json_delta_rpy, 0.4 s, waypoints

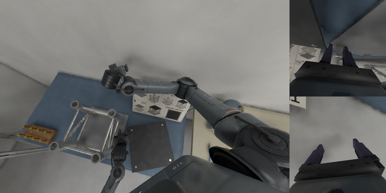R 618 -74 1095, 69 -29 -67, 25 96 -16, 94. L 325 98 799, 64 -23 -73, 34 94 0, 34. Base. Camera 209 -27 1613, 32 -18 -93, -49 -87 0

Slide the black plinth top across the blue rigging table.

{"right": {"position": {"x": -0.3, "y": 0.3, "z": -0.4}, "rotation": {"roll": 0.1, "pitch": 0.5, "yaw": 0.0}}, "left": {"position": {"x": -14.9, "y": -48.0, "z": -3.1}, "rotation": {"roll": -0.2, "pitch": 0.6, "yaw": -0.3}}, "base": {"forward": -0.1, "left": -0.1, "turn_left": 0.0}}
